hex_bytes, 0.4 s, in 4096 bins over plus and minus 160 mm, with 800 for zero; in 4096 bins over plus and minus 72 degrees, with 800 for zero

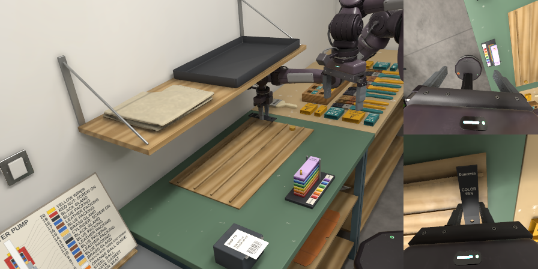R 216 850 1731, 0 100 0, 65 0 76, 39. L 350 464 989, 0 100 0, -46 0 89, 110. Base. Camera 909, -6 47 88, 99 13 0

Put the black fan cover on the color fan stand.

4EF560773800806A91BBE8007FC800800800800000800800800
